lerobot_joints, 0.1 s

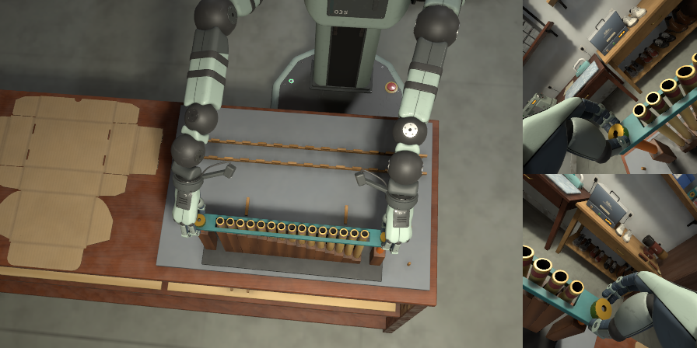R joints 129 20 16 56 23 -32 -18, 698 -326 252, 3 11 -99, 98 -22 0, 34, tips 13 16 105, 20 62 105, 5 63 105, -8 34 55. L joints 130 -11 5 58 7 -35 15, 699 96 255, 1 -5 -100, -99 -13 -1, 18, tips 18 -25 104, 21 -55 105, 5 -55 105, -8 -36 46. Torso joints 679. Base. Camera 1066 -75 1664, -33 -8 -94, -10 99 -5
{"right_j1.pos": 128.6, "right_j2.pos": 19.7, "right_j3.pos": 16.3, "right_j4.pos": 55.8, "right_j5.pos": 22.8, "right_j6.pos": -31.9, "right_j7.pos": -18.4, "right_grip.pos": 42, "right_thumb_x.pos": 12.7, "right_thumb_y.pos": 15.9, "right_thumb_z.pos": 104.8, "right_index_x.pos": 20.0, "right_index_y.pos": 62.2, "right_index_z.pos": 105.2, "right_middle_x.pos": 5.4, "right_middle_y.pos": 62.5, "right_middle_z.pos": 105.0, "right_ring_x.pos": -8.3, "right_ring_y.pos": 33.9, "right_ring_z.pos": 55.0, "left_j1.pos": 130.2, "left_j2.pos": -11.3, "left_j3.pos": 4.7, "left_j4.pos": 57.7, "left_j5.pos": 7.3, "left_j6.pos": -34.9, "left_j7.pos": 15.1, "left_grip.pos": 22, "left_thumb_x.pos": 18.5, "left_thumb_y.pos": -24.6, "left_thumb_z.pos": 103.9, "left_index_x.pos": 21.0, "left_index_y.pos": -55.4, "left_index_z.pos": 105.0, "left_middle_x.pos": 5.2, "left_middle_y.pos": -55.2, "left_middle_z.pos": 104.6, "left_ring_x.pos": -8.3, "left_ring_y.pos": -36.4, "left_ring_z.pos": 46.4, "t1.pos": 679.2, "forward.pos": 0.0, "left.pos": 0.0, "turn_left.pos": 0.0}

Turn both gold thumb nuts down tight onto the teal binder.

{"right_j1.pos": 128.5, "right_j2.pos": 18.7, "right_j3.pos": 11.1, "right_j4.pos": 54.4, "right_j5.pos": 11.8, "right_j6.pos": -36.4, "right_j7.pos": -35.7, "right_grip.pos": 42, "right_thumb_x.pos": 12.3, "right_thumb_y.pos": 15.7, "right_thumb_z.pos": 105.0, "right_index_x.pos": 19.7, "right_index_y.pos": 62.6, "right_index_z.pos": 105.8, "right_middle_x.pos": 5.4, "right_middle_y.pos": 62.3, "right_middle_z.pos": 104.9, "right_ring_x.pos": -8.3, "right_ring_y.pos": 34.0, "right_ring_z.pos": 54.7, "left_j1.pos": 130.3, "left_j2.pos": -10.9, "left_j3.pos": 4.8, "left_j4.pos": 57.8, "left_j5.pos": 6.8, "left_j6.pos": -34.9, "left_j7.pos": 14.6, "left_grip.pos": 4, "left_thumb_x.pos": 6.0, "left_thumb_y.pos": -47.4, "left_thumb_z.pos": 94.0, "left_index_x.pos": 19.4, "left_index_y.pos": -45.3, "left_index_z.pos": 102.1, "left_middle_x.pos": 5.4, "left_middle_y.pos": -43.8, "left_middle_z.pos": 99.7, "left_ring_x.pos": -8.3, "left_ring_y.pos": -36.5, "left_ring_z.pos": 46.3, "t1.pos": 679.2, "forward.pos": 0.0, "left.pos": -0.1, "turn_left.pos": 0.0}
